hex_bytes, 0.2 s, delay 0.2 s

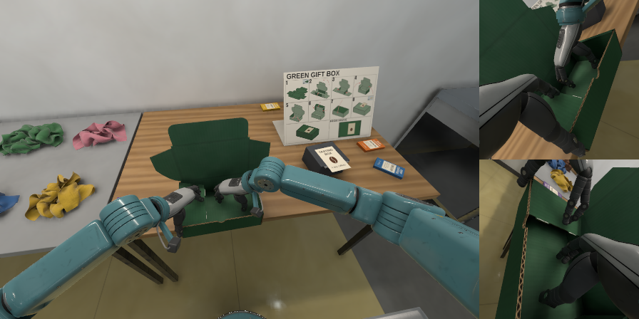R -28 563 324, -1 100 1, -91 -1 41, 70, tips 15 3 124, 21 88 126, 4 88 125. L -143 511 260, 5 100 7, -37 8 -93, 96, tips 16 12 123, 21 -102 125, 4 -108 125. Base. Head -8 47. Camera 1359, 0 73 68, 100 0 0

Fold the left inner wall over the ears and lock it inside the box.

8008008008008008004AA8008008008008008008008008007FB80480280C7FD81B00080080080080080080080A80D80A800800800800800
